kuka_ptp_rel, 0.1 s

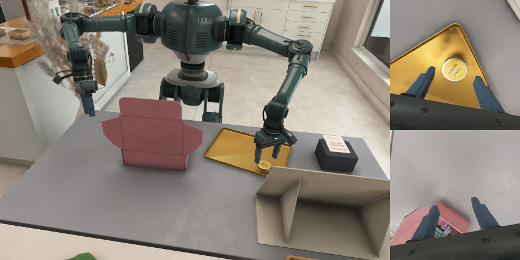R joints 96 62 -102 97 -90 63 -99, 529 -300 183, 29 17 -94, -66 -67 -33, 60. L joints 86 54 -110 77 -87 66 -125, 507 382 54, 0 0 -100, 54 -84 0, 71. Torso joints 409. Base. Camera 1355 222 720, -82 -12 -56, -16 99 3

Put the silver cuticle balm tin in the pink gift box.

R: PTP_REL {A1 0.01, A2 0.03, A3 0.00, A4 0.06, A5 -0.02, A6 0.01, A7 0.03}
L: PTP_REL {A1 -1.18, A2 -0.57, A3 -0.03, A4 -0.98, A5 -0.05, A6 -0.99, A7 -0.29}
L: GRIP(72.6)
